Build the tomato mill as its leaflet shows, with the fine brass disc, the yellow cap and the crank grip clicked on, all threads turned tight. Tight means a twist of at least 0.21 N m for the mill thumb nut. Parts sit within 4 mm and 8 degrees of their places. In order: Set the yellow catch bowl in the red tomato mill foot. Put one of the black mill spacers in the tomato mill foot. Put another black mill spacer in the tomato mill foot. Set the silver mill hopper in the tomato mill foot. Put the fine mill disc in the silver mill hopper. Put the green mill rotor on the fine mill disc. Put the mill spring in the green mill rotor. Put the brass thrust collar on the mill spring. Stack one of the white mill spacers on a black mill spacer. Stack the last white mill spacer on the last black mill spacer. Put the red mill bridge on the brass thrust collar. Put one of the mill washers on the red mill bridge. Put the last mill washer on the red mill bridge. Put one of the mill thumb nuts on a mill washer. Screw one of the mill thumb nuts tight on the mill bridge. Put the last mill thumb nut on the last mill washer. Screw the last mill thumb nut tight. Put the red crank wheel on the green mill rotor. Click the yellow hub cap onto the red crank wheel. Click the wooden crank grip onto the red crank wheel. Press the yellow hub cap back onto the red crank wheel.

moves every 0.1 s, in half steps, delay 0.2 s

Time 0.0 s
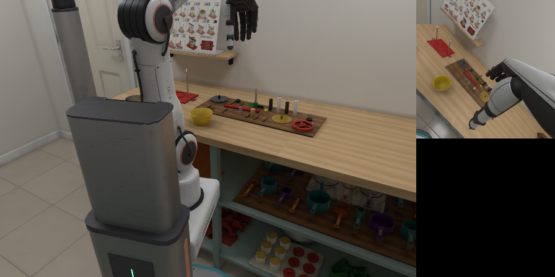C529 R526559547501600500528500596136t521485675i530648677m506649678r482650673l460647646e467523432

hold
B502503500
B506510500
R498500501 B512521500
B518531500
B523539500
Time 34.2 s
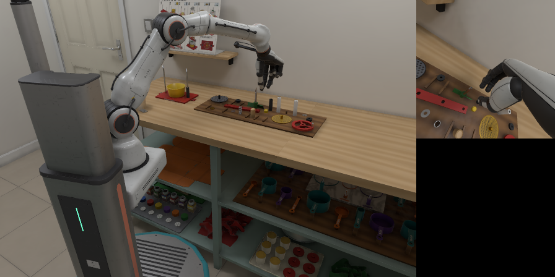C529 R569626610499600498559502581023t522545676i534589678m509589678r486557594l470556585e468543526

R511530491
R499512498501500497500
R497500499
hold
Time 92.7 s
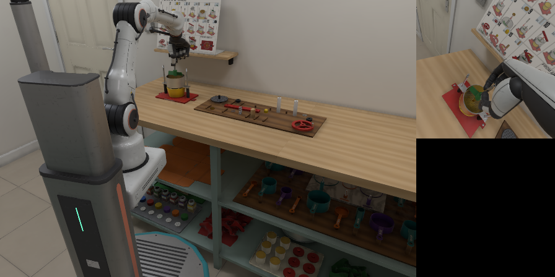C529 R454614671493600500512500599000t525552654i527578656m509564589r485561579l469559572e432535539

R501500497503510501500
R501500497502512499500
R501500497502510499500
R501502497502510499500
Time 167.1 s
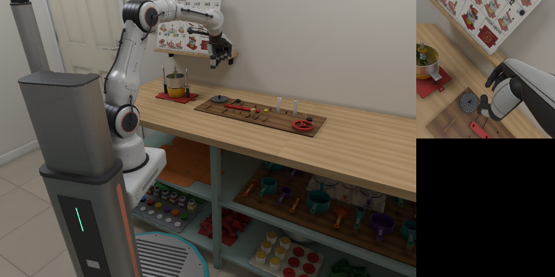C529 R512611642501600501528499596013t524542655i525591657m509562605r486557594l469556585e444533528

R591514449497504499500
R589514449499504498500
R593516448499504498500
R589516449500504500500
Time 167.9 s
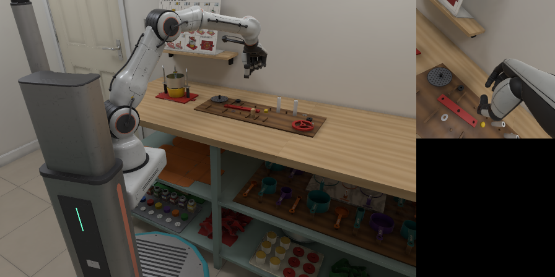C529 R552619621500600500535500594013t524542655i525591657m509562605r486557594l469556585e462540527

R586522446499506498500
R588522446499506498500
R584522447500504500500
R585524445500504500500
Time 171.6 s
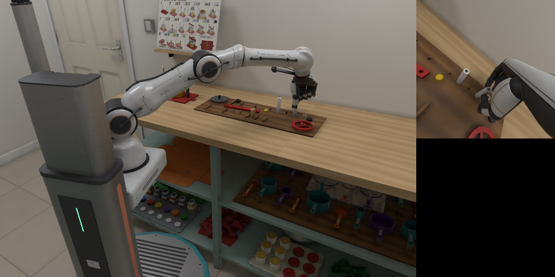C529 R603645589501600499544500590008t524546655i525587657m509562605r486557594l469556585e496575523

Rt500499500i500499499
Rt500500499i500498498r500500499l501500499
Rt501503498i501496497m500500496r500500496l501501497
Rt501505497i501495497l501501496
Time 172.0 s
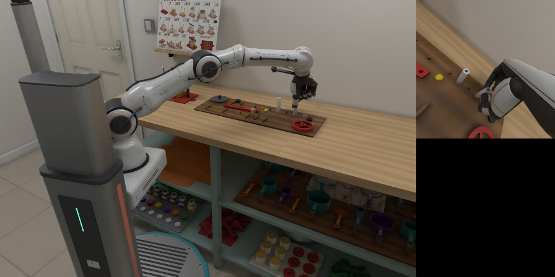C529 R603645589501600499544500590004t524547655i526583658m509562605r486557594l469556585e496575523

R497496499m500500495r500500496l501501496
Rt500506498i500494498m500500495r500500496l501501496
Rr500500496
Rm500500496r499500496l500500497
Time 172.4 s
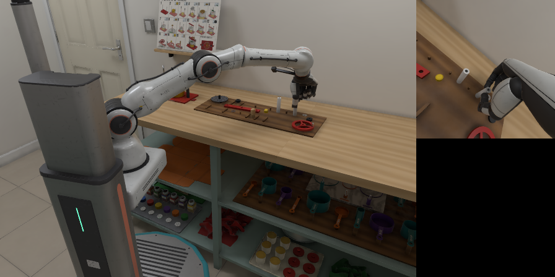C529 R603645589501600499544500590003t525547654i526582656m509562601r486557590l470557581e496575523

Ri501495498m500500496r499501496l500500497
Rm500500496r500501496l500501497
R497486499m500500496r500501496l500501497
R497466499m500500496r500501497l500501497
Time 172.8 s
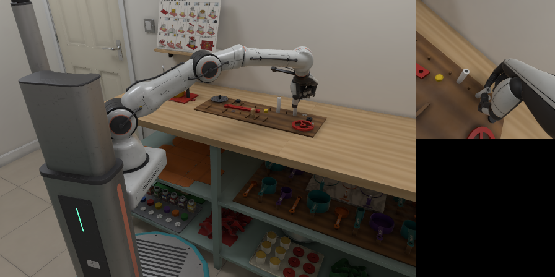C529 R603645589501600499544500590003t525548654i526581656m509562595r486557585l470557577e496575523

R490442502
R478424509m500501497r499502498l500501498
R461418521
R442426531
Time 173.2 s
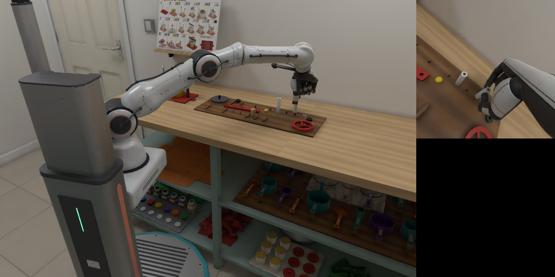C529 R603639590501600499544500590003t525548654i526581657m509562590r486558581l469559573e495574523

R427434537500498500500m500501500r500502499
R418442541
R414450543
R412458544498498501500
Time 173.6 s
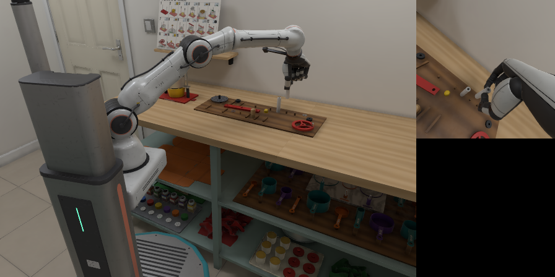C529 R592623596501600500543500590003t525548654i526581657m509564589r486560580l469559572e486560524

R410462544
R406464544
R406466544500498500500
R408468543
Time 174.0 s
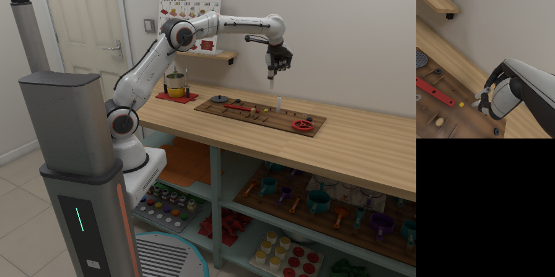C529 R573614606501600499542500591004t525548654i526581657m509564589r486561579l469559572e473546524

R407472541501498502500
R407474541
R408476543501498502500
R406478544
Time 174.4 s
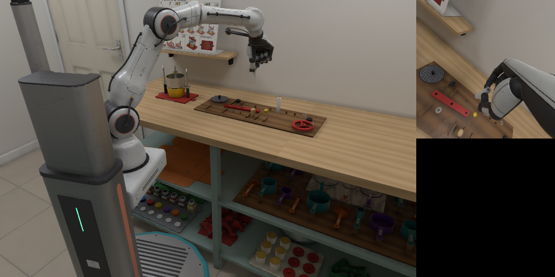C529 R553608615502600500542500591004t525548654i526581657m509564589r486561579l469559572e460537524

R403480543500498500500
R404480545500498500500
R406482544
R404484545501498502500
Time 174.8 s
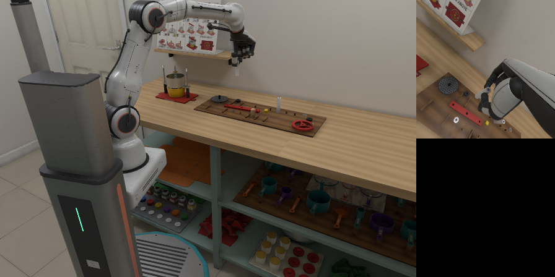C529 R533604625502600500541499591004t525548654i526581657m509564589r486561579l469559572e449532523

R404486545
R405484547501498502500
R407488546498498501500
R405488547500496500500
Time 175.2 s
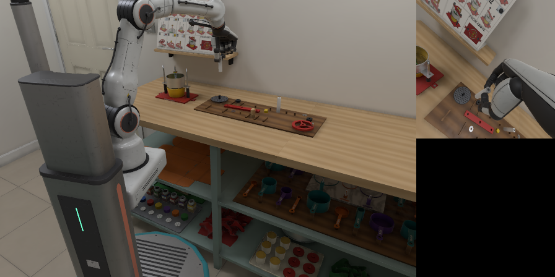C529 R513601635502600500540499592004t525548654i526581657m509564589r486561579l469559572e441529522

R407492548
R407492548501498502500
R410496549
R414498549501498502500
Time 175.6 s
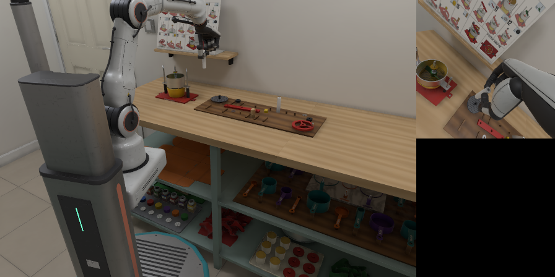C529 R493599646502600500538499592004t525548654i526581657m509564589r486561579l469559572e435529523

R426504542
R448506531
R470508517
R490504507
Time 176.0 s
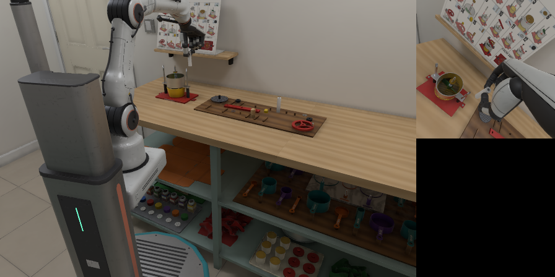C529 R475599657502600499537500593004t525548654i526581657m509564589r486561579l469559572e432530528

hold
hold
hold
hold
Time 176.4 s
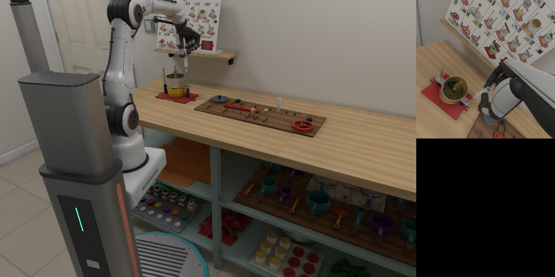C529 R471600660501600500537500593004t525548654i526581657m509564589r486561579l469559572e431530529

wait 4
R501500497
hold
hold
R501498497
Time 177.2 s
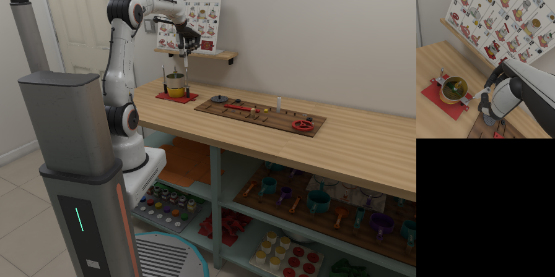C529 R471600659501600500537500593004t525548654i526581657m509564589r486561579l469559572e431530529

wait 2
R499502498502500499500
R499506498
R499508498502500499500
R499508498503500501500
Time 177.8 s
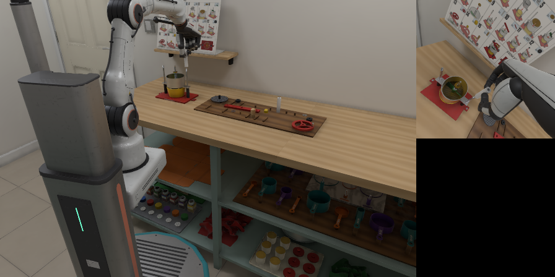C529 R471601659501600500537499593004t525548654i526581657m509564589r486561579l469559572e431530529

R499510498
R499510498
hold
hold
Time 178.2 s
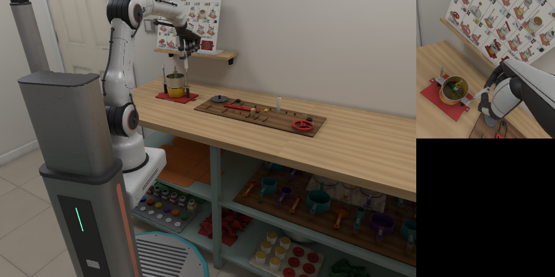C529 R471603660501600502537498593004t525548654i526581657m509564589r486561579l469559572e431530529

hold
R501518497
R501540497
R501558497
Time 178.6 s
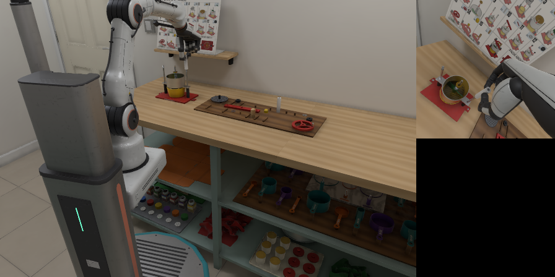C529 R471604660501600502537498593004t525548654i526581657m509564589r486561579l469559572e431530529

R501562497
R498568496
R498568496
R501558497
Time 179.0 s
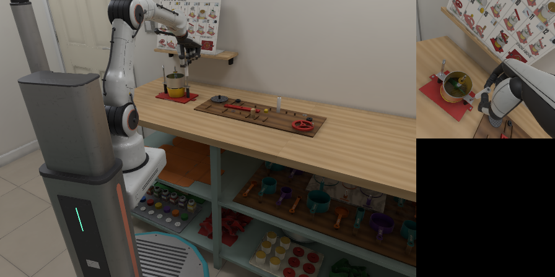C529 R471615660501600501537498593004t525548654i526581657m509564589r486561579l469559572e431531531

R501542497
R499522498
hold
hold
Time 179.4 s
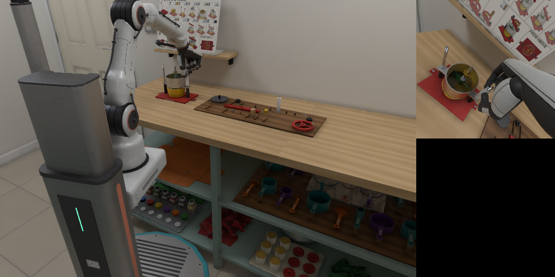C529 R471628660501600501537498593004t524548654i526581657m509564589r486561579l469559572e432532533

hold
Rt500503499i500497499
Rt501500500i500499500
Rt500499500i500501500
Rt500498500i500502500
Rt500498500i500503500
Rt500497500i500503500
R501498497t500495500i499507499m500498506r500498505l501498505
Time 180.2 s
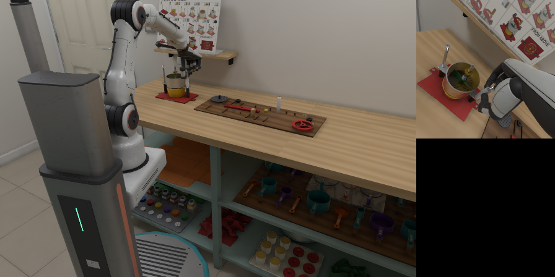C529 R471629660501600502537498593006t524546654i526583657m509564589r486561579l469559572e432532534

Rt500497501i499506500m500497510l500498505
Rm500497511r500497510l501497508
Rm499500509l500499505
Rm499501506r500500505l500500504
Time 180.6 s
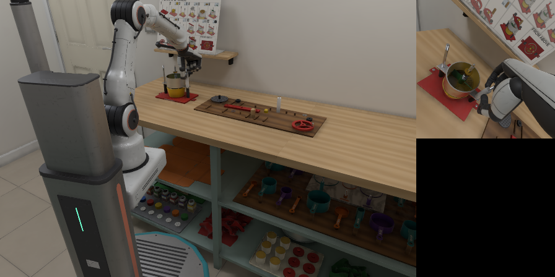C529 R471629660501600502537498593012t524542654i525589656m509562594r486559583l469558576e432532534

Rm500500503r500500503l501500502
Rm500500503r500500503l501500502
Rl501500502
R499486498r500499502l500500502
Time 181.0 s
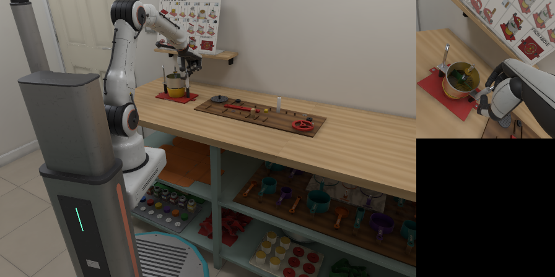C529 R471629660501600502537498593013t524542655i525591657m509561604r486558592l470556582e432532534

R499466498
R503454497l501499501
R510458492l501499501
R528472484
R554484473
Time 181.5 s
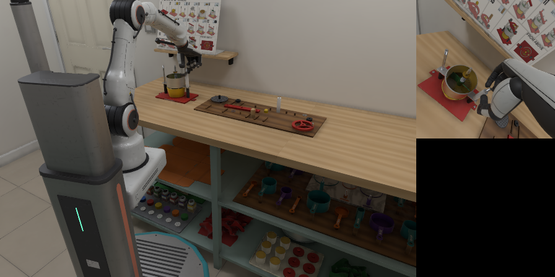C529 R471623660501600502537498593013t524542655i525591657m509561605r486557594l469556584e432531532

R575494462
R590498456500498500500
R595502453
R599504452
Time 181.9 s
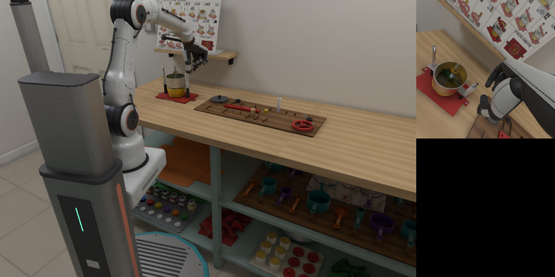C529 R481620654501600502537498593013t524542655i525591657m509561605r486557594l470555585e434531529

R596506451
R595506451
R596508451
R596508451497500499500
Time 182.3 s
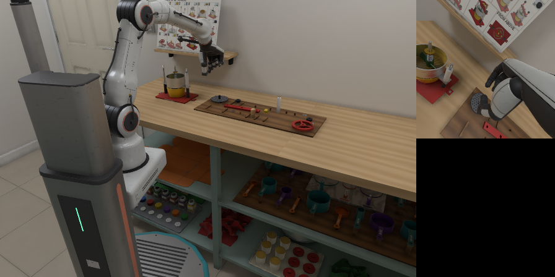C529 R502620645501600502536498593013t524542655i525591657m509561605r486557594l470555585e440531527

R596510451
R595510451
R593510452
R593510452
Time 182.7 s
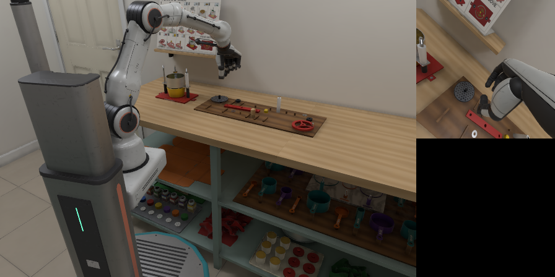C529 R523623634501600500536499593013t524542655i525591657m509561605r486557594l470555585e449534527

R592512450
R592512450
R592514450
R590514451499500498500
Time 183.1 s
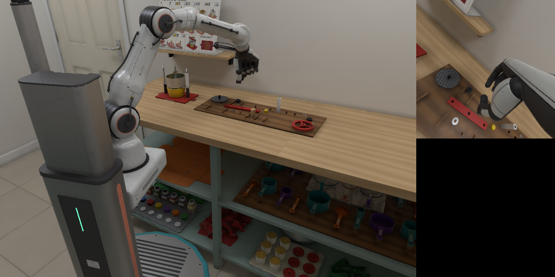C529 R543625624501600500536500593013t524542655i525591657m509561605r486557594l470555585e459538527

R589514449
R591516449
R589518447
R583520450499498498500
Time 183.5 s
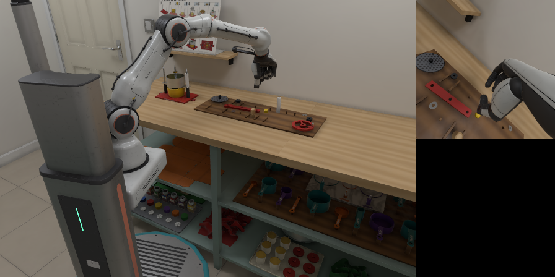C529 R564629613501600500535500594013t524542655i525591657m509561605r486557594l470555585e471546527

R573520456
R550520468
R526514480
R510504492
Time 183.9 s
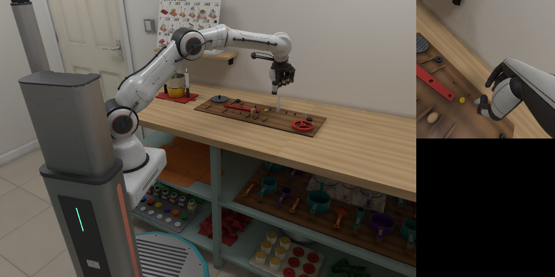C529 R582634603501600499534501594013t524542655i525591657m509561605r486557594l470555585e483557526

hold
hold
R497498499
hold
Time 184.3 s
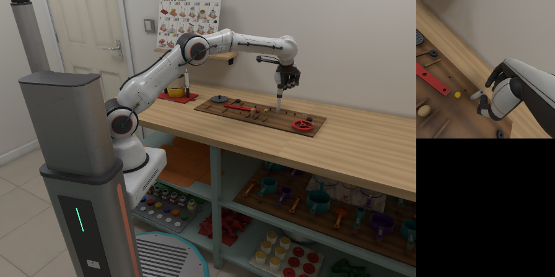C529 R586636601501600499535500594013t524542655i525591657m509561605r486557594l470555585e486560526

hold
R496496500
hold
R496496500
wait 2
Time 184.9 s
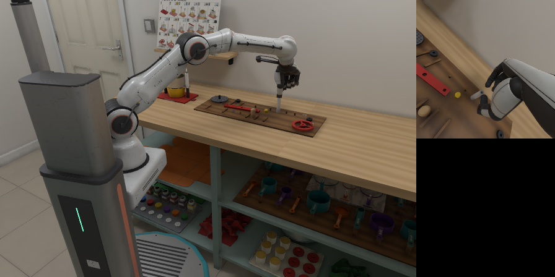C529 R586636601501600499535500594013t524542655i525591657m509561605r486557594l470555585e485560526

R497510499501502502500
R496522500
R496532500
R497530499
R497526497
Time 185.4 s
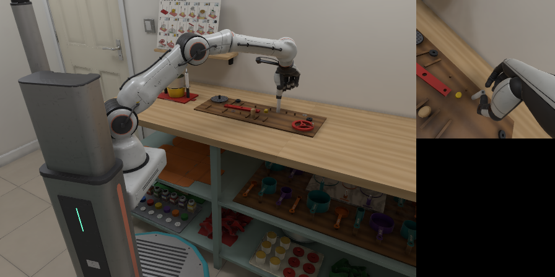C529 R586638601500600499536501593013t524542655i525591657m509561605r486557594l470555585e486561526

R497522499
R497512499
hold
hold
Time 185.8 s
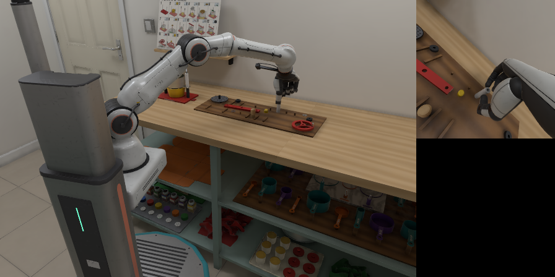C529 R585644601501600499535500593013t524542655i525591657m509561605r486557594l470555585e486561526

hold
Rt500503500i500497500
Rt500505500i501494500
hold
Rt500503500i501494500
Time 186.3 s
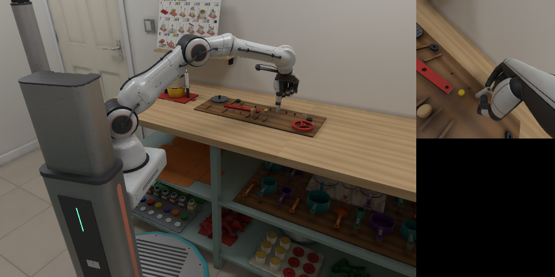C529 R585645601501600499535500593012t524542655i525591657m509561605r486557594l470555585e486562526

Rt500502500i500494500
Rt500502500i500494500
Rt500498499i500499499
Rt500501499i500498498m500501499r500501499l500500499
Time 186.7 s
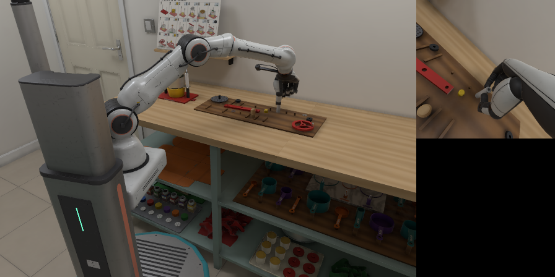C529 R585645601501600499535500593004t525547655i526584657m509561605r486557594l470555585e486562526

Rt500504498i501496497m500500496r500500496l500501497
Rt501506497i501495497m500500495l501501496
Rm500500495r500500496l501501496
Rt501506498i501494498m500500495r500500496l501501496
